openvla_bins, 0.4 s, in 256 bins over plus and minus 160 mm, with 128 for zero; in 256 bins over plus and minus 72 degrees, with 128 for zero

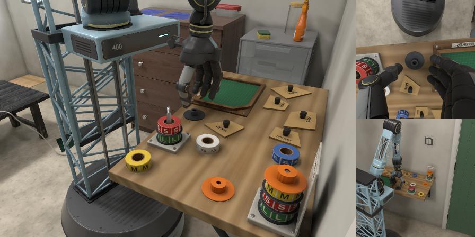R 52 -69 770, -4 85 53, 60 -41 69, 66, tips 0 -45 176, 30 44 178, 0 44 178, -30 44 178. Camera 400, 0 -86 -51

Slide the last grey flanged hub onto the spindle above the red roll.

126 145 135 128 128 128 78 128 138 128 128 120 128 128 119 128 128 120 128
